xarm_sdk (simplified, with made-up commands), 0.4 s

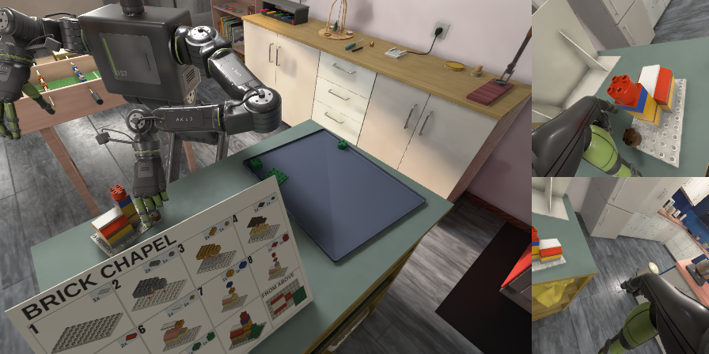R 379 -131 226, 0 0 -100, 100 0 0, 96, tips 15 -12 123, 21 106 124, 4 106 125, -13 107 122, -28 104 102. L 443 189 51, -1 0 -100, -94 -34 1, 71, tips 15 12 123, 15 -105 123, 6 -44 76, -10 -40 66, -21 -39 59. Base. Camera 859 588 626, -71 -16 -69, -22 98 1
right.set_servo_cartesian([379.2, -130.5, 226.4, -179.8, 0.0, 90.0])
right.set_gripper_position(850)
right.move_thumb(14.9, -12.0, 123.1)
right.move_index(21.1, 105.6, 124.2)
right.move_middle(3.9, 106.3, 125.3)
right.move_ring(-12.5, 106.7, 121.6)
right.move_little(-28.2, 104.4, 102.2)
left.set_servo_cartesian([442.5, 189.1, 50.9, 179.6, 0.2, -69.8])
left.set_gripper_position(631)
left.move_thumb(14.6, 11.7, 123.1)
left.move_index(15.3, -105.1, 123.5)
left.move_middle(6.2, -44.2, 76.1)
left.move_ring(-9.8, -40.4, 65.9)
left.move_little(-21.4, -38.8, 59.4)
base.move(0.0, 0.0, 0.0)

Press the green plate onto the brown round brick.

right.set_servo_cartesian([379.3, -130.5, 226.4, -179.8, 0.0, 90.0])
left.set_servo_cartesian([438.1, 198.3, 63.7, 179.5, 0.3, -70.8])
left.set_gripper_position(446)
left.move_thumb(15.6, -3.7, 122.8)
left.move_index(15.2, -87.5, 121.3)
left.move_middle(6.0, -43.4, 74.6)
left.move_ring(-9.8, -40.5, 66.0)
left.move_little(-21.3, -38.9, 59.7)
